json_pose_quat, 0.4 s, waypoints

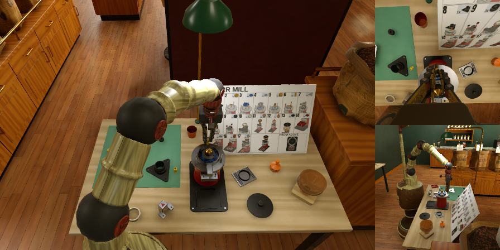R 346 -521 216, 0 1 -100, -46 -89 -1, 11. Base. Camera -230 -119 1084, 59 -31 -75, -47 -88 -1
{"arm": {"position": [0.346, -0.521, 0.216], "rotation": [0.004, -0.971, 0.238, 0.000], "gripper": 0.011}, "base": [0.000, 0.000, 0.000]}

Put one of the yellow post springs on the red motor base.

{"arm": {"position": [0.347, -0.521, 0.205], "rotation": [0.004, -0.971, 0.238, -0.002], "gripper": 0.000}}
